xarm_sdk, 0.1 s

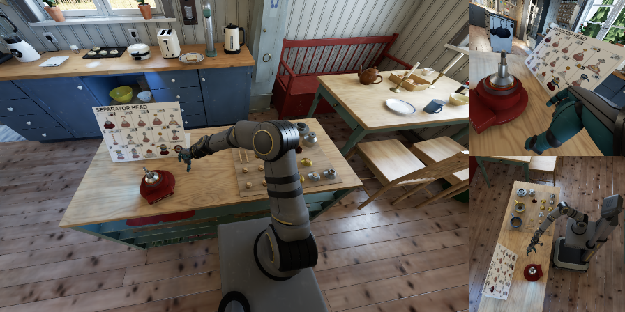R 474 325 106, -22 36 -91, 84 55 1, 45, tips 13 0 104, 12 78 105, 5 37 62. Base. Head -8 52. Camera 14 148 724, 61 -9 -79, -15 -99 0
arm.set_servo_cartesian([473.6, 325.3, 106.3, 179.1, -24.9, 123.5])
arm.set_gripper_position(471)
arm.move_thumb(12.7, 0.0, 104.2)
arm.move_index(12.3, 77.8, 105.2)
arm.move_middle(5.1, 36.5, 62.3)
base.move(0.0, 0.0, 0.0)
head.move(-8.5, 52.0)

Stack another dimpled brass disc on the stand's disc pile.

arm.set_servo_cartesian([482.9, 255.1, 102.9, 179.3, -25.0, 119.9])
arm.set_gripper_position(469)
arm.move_thumb(12.6, -0.3, 104.1)
arm.move_index(12.4, 78.0, 105.2)
arm.move_middle(5.2, 36.6, 61.5)
base.move(0.1, 0.0, 0.0)
